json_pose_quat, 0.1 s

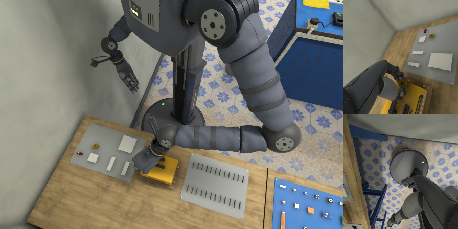R 175 -112 71, 9 92 -37, -8 -36 -93, 96, tips 15 -12 123, 21 106 124, 4 106 125, -13 107 122, -28 104 102. L 390 210 103, 0 1 -100, -96 27 1, 15, tips 16 -30 124, 24 -60 126, 6 -60 125, -10 -40 58, -21 -40 53. Base. Camera 424 392 847, -31 -30 -90, -68 73 -1
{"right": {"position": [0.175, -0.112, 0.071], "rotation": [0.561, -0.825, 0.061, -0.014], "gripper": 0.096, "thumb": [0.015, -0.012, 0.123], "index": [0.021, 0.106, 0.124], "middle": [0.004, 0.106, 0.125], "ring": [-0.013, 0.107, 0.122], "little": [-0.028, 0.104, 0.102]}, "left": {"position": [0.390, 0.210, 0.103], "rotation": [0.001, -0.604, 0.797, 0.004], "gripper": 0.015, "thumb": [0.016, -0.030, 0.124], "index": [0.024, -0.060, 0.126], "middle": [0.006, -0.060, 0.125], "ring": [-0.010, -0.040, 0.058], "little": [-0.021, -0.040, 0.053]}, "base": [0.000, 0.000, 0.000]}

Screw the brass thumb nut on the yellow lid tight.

{"left": {"position": [0.389, 0.211, 0.102], "rotation": [-0.003, -0.436, 0.900, 0.000], "gripper": 0.001, "thumb": [0.015, -0.044, 0.120], "index": [0.022, -0.053, 0.123], "middle": [0.005, -0.054, 0.123], "ring": [-0.010, -0.041, 0.057], "little": [-0.021, -0.041, 0.052]}}
